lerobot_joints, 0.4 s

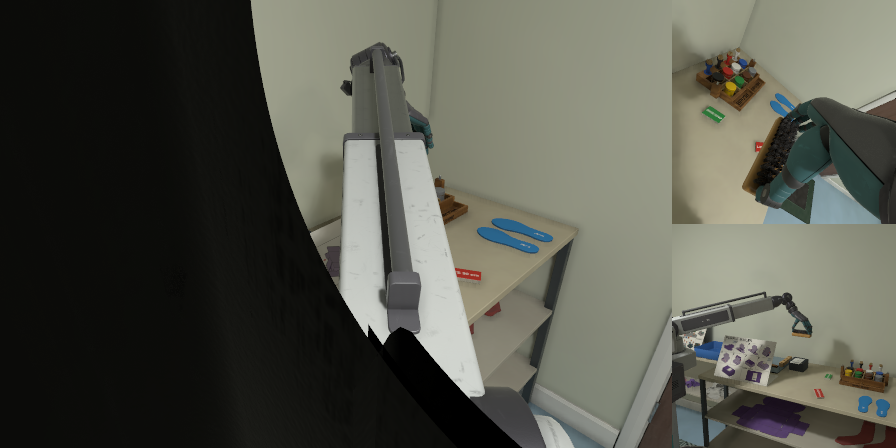R joints 45 102 228 -26 -76 46, 548 -603 361, 0 1 -100, -1 -100 -1, 93, tips 15 -13 120, 21 108 117, 4 108 120, -12 104 119, -28 101 99. Torso joints 706. Base. Camera -43 140 675, 65 -60 -46, -68 -73 -2
{"j1.pos": 45.4, "j2.pos": 102.3, "j3.pos": 227.8, "j4.pos": -26.0, "j5.pos": -76.2, "j6.pos": 45.8, "grip.pos": 100, "thumb_x.pos": 15.0, "thumb_y.pos": -13.3, "thumb_z.pos": 119.9, "index_x.pos": 21.5, "index_y.pos": 108.4, "index_z.pos": 116.5, "middle_x.pos": 4.2, "middle_y.pos": 108.0, "middle_z.pos": 120.4, "ring_x.pos": -12.1, "ring_y.pos": 104.3, "ring_z.pos": 119.3, "little_x.pos": -28.1, "little_y.pos": 100.7, "little_z.pos": 98.9, "t1.pos": 706.4, "forward.pos": 0.0, "left.pos": 0.0, "turn_left.pos": 0.0}

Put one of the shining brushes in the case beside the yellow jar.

{"j1.pos": 45.4, "j2.pos": 102.3, "j3.pos": 227.9, "j4.pos": -26.0, "j5.pos": -76.2, "j6.pos": 45.8, "grip.pos": 98, "thumb_x.pos": 14.6, "thumb_y.pos": -5.3, "thumb_z.pos": 120.9, "index_x.pos": 20.0, "index_y.pos": 94.5, "index_z.pos": 120.6, "middle_x.pos": 4.1, "middle_y.pos": 106.0, "middle_z.pos": 120.6, "ring_x.pos": -12.2, "ring_y.pos": 104.7, "ring_z.pos": 119.1, "little_x.pos": -28.0, "little_y.pos": 101.5, "little_z.pos": 99.1, "t1.pos": 706.4, "forward.pos": 0.1, "left.pos": -116.5, "turn_left.pos": -0.1}
